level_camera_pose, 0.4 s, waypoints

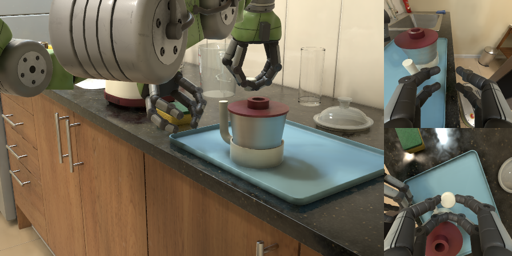R 118 203 935, -3 98 18, 98 -1 22, 20, tips 18 -17 144, 18 19 145, -18 5 140, -18 -4 140. L -15 260 882, 49 50 -71, -83 1 -56, 29, tips 19 22 147, 18 -23 146, -18 -22 147, -18 23 146. Base. Camera 333, 0 30 95, 100 1 0
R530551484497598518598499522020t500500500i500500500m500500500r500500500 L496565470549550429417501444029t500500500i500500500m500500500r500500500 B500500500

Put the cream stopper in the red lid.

R529544458503598517599499488006t500541472i500445453m500460465r500540465 L496565470549551429417501444030t500500499i500500501
